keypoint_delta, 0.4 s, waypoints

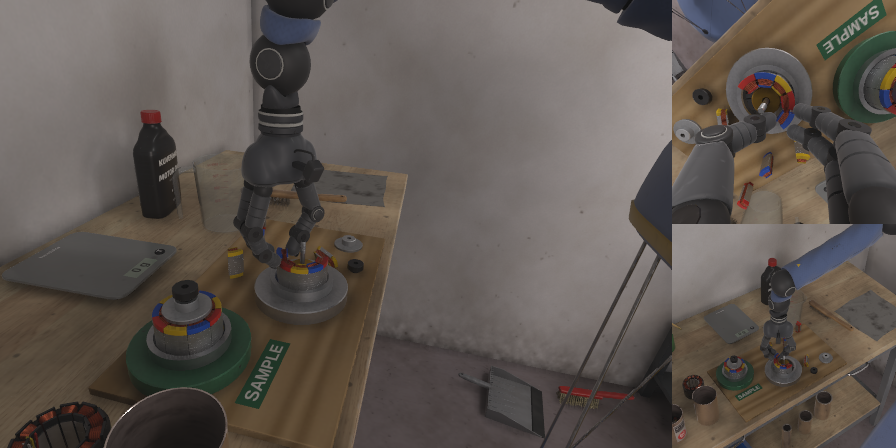R -64 301 535, 1 100 -2, -80 0 -61, 17, tips 0 -21 176, 15 21 178, -15 15 176. Camera 399, 3 43 90, 100 -7 0

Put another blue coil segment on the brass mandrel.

R499509500489501490513501508t500504499i500494498m500500500
